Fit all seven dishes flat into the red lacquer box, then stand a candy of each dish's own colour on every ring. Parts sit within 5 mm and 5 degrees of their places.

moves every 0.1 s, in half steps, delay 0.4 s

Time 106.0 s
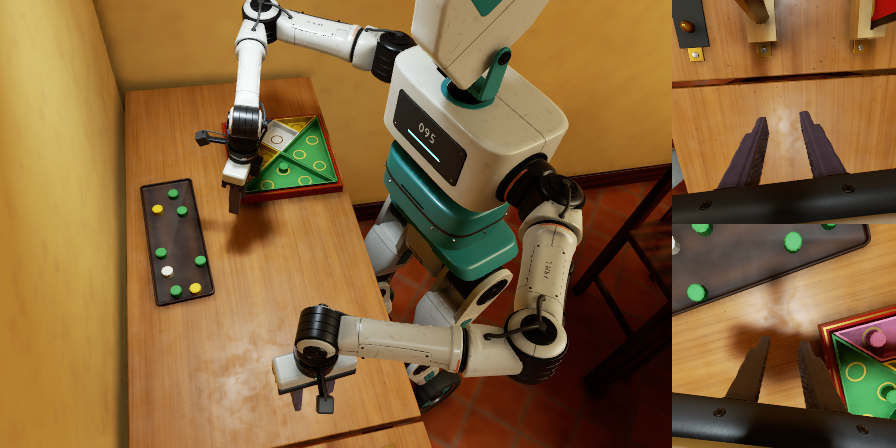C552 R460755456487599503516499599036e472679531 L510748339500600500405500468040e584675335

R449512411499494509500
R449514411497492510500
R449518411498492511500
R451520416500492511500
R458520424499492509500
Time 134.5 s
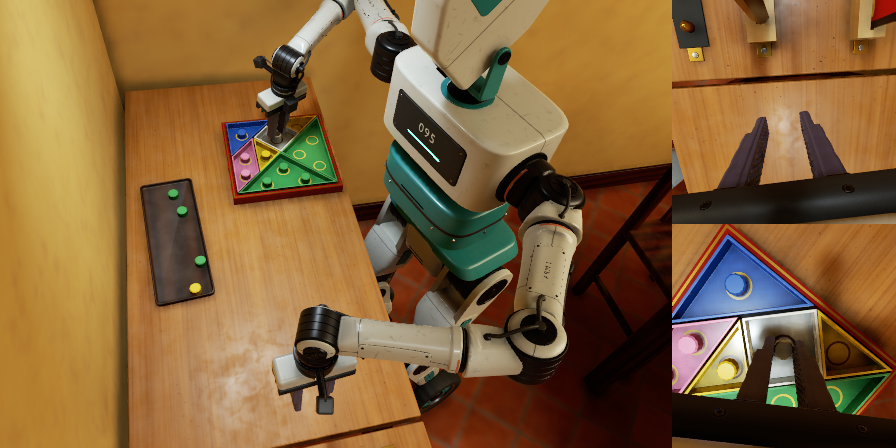C552 R479767533488599512572500569024e528684585 L510748339500600500405500468040e584675335

hold
hold
hold
hold
R500486500
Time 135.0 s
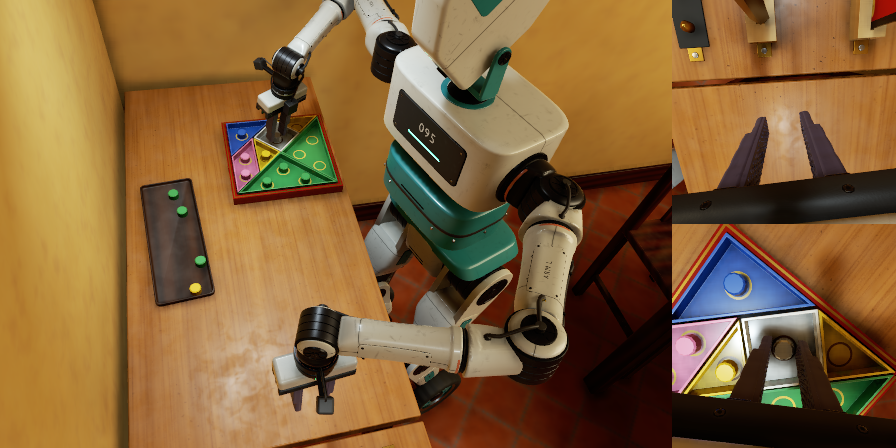C552 R479768533488599512572500569031e528684585 L510748339500600500405500468040e584675335

R496472495500500500506e499508498
R474464478e466508489
R453466456e428500479
R434472440e400494463
R424480431
R421486428
R420488426
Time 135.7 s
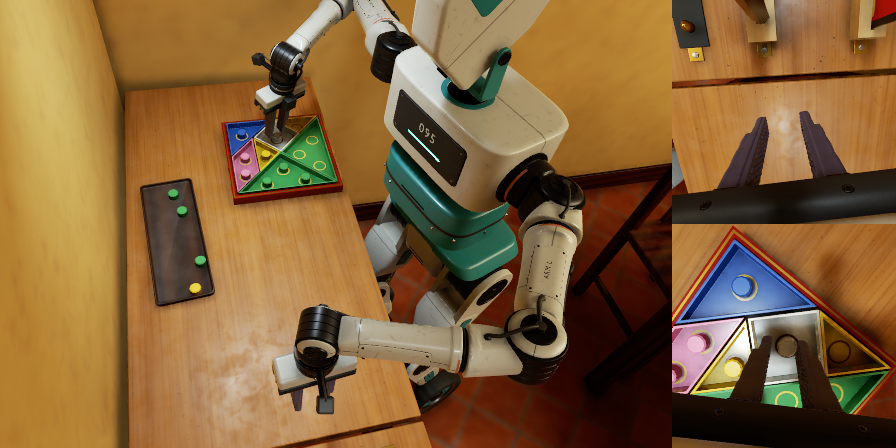C552 R475761529488599512572500569037e521685583 L510748339500600500405500468040e584675335

R420492426
R420496426
R420500426
R420504426
R420512426e446490414
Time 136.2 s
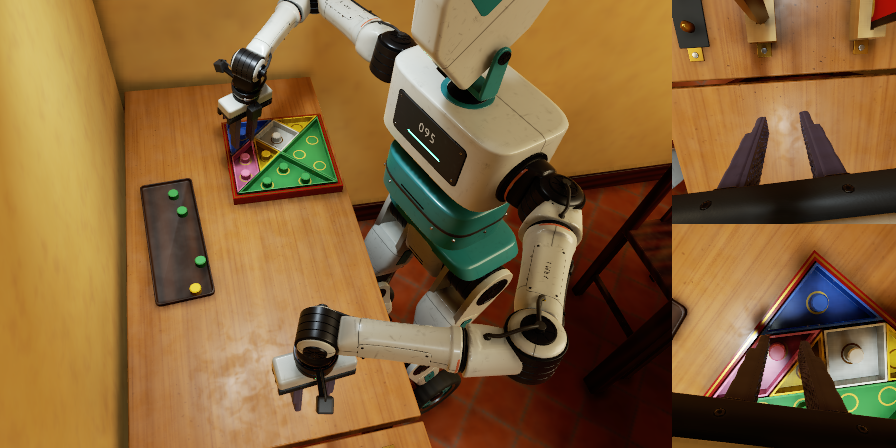C552 R454757510489599513572499569037e493680566 L510748339500600500405500468040e584675335

R421518428
R422518431
R431522438
R450524459
R472524478
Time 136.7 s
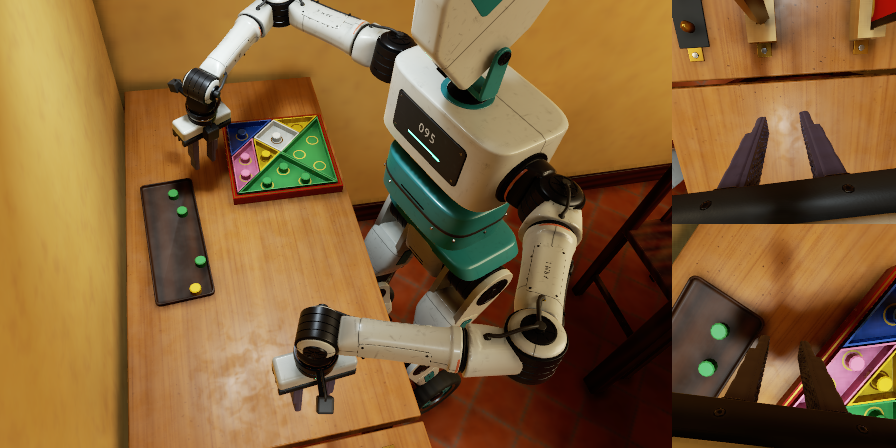C552 R432758489489599513572499569037e476678541 L510748339500600500405500468040e584675335

R489516494
hold
R499500503
hold
hold
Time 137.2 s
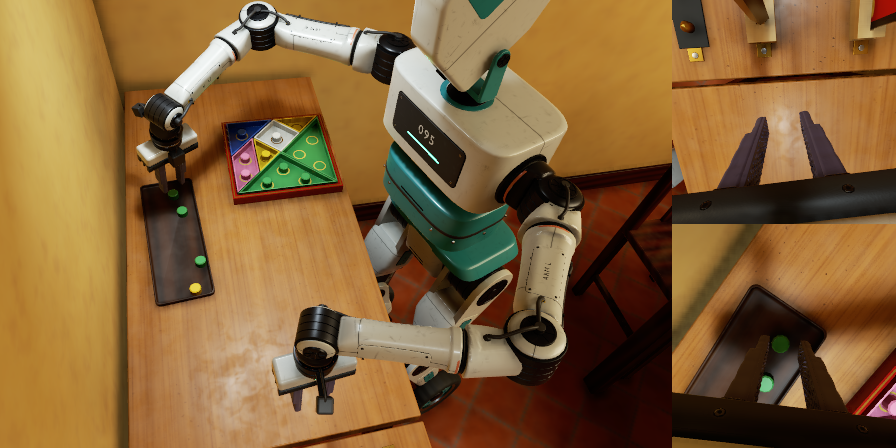C552 R419764477489599513572499569037e470680527 L510748339500600500405500468040e584675335

hold
R500512500
R500524500
R500528500
R500524500
R500514500
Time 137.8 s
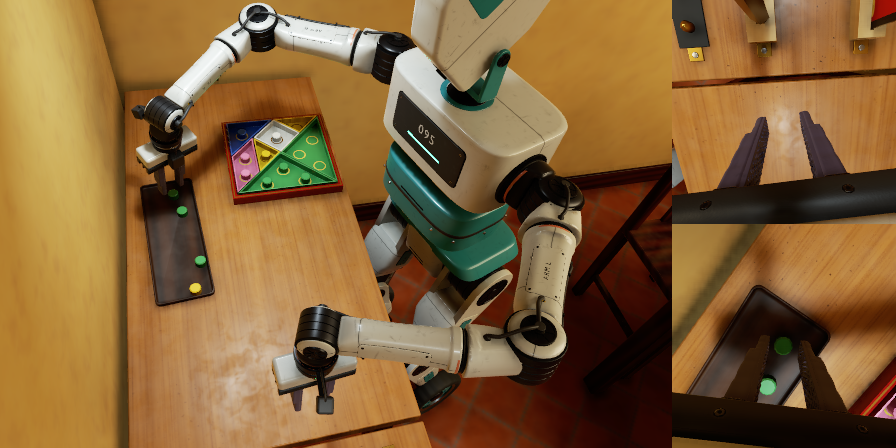C552 R418764477488599512572500569037e470681527 L510748339500600500405500468040e584675335

hold
hold
R500500500500500500464
hold
hold
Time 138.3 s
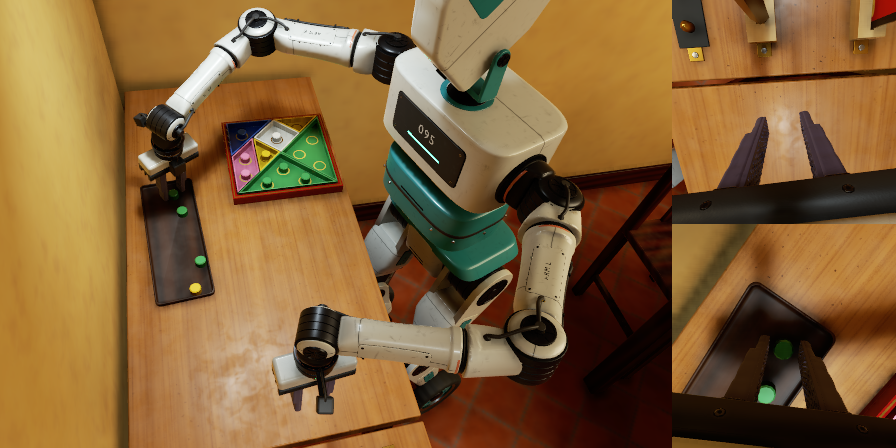C552 R418770477488599512572500569037e470683526 L510748339500600500405500468040e584675335

hold
hold
hold
R500486500
R503468501
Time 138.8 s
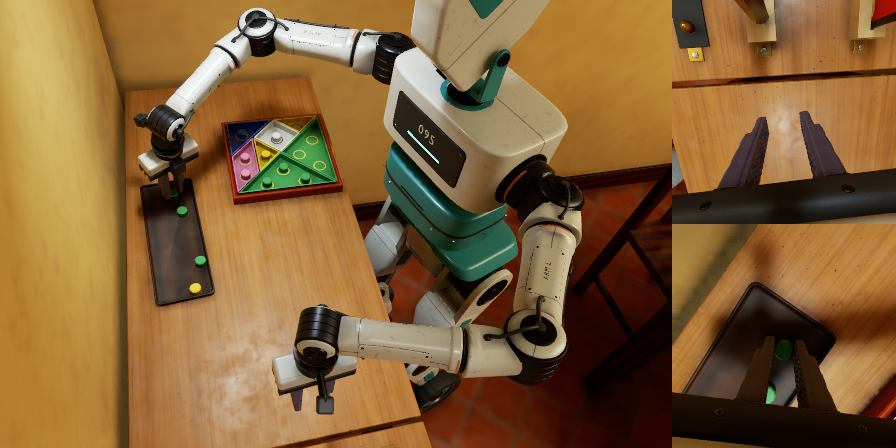C552 R418770477488599512572500569024e470683526 L510748339500600500405500468040e584675335

R512444508500508500500
R524430519500518500500
R550440535502538499500
R572460549501556497500
R584476558499564498500
R588484561501568497500
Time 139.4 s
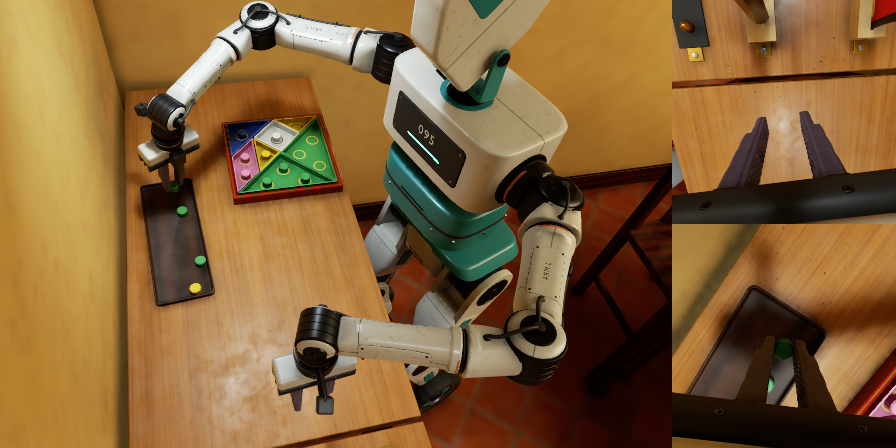C552 R421759479488599513577501564024e471679531 L510748339500600500405500468040e584675335

R590488562501570497500
R591488559501570497500e541498568
R591492559501570497500
R591494559501572497500
R589498560499572498500
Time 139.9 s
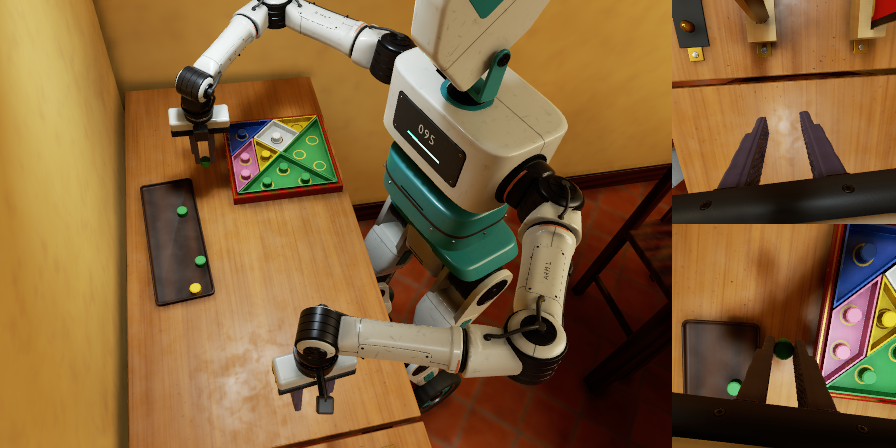C552 R441752492496599517599501517024e477677545 L510748339500600500405500468040e584675335

R589500560499570498500
R591504559501570497500
R591508557501570497500
R588512556501570497500e597528557
R588516556501568497500e611534554
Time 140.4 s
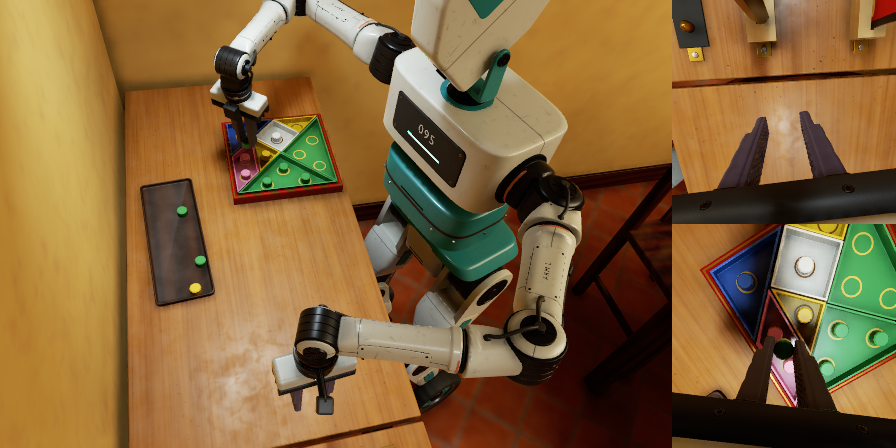C552 R468750510508599514584501446024e496681568 L510748339500600500405500468040e584675335

R588516556499568498500
R585518555499566498500
R572528547501558497500
R557538536501544497500e596510506
R531542520502524499500e556508502
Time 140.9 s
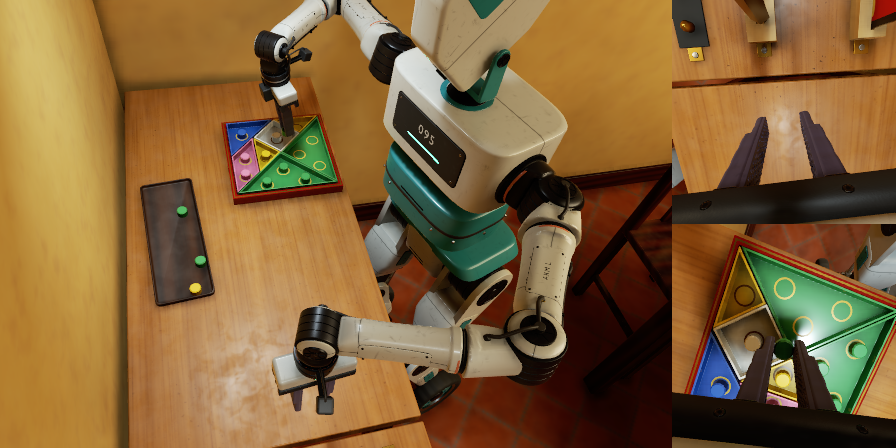C552 R490753524515599506539500408024e518687581 L510748339500600500405500468040e584675335

R509542507500508500500e520502501
R501534502500502500500e500498500
R498524501e496496500
R500514500e497500499
R500506500500500500510
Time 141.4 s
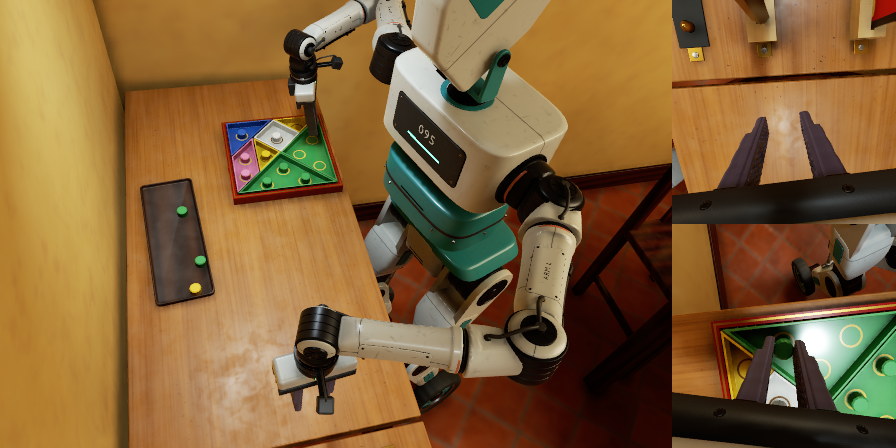C552 R505764534517598499498500400024e547691586 L510748339500600500405500468040e584675335

R500502500500500500506
hold
hold
hold
hold
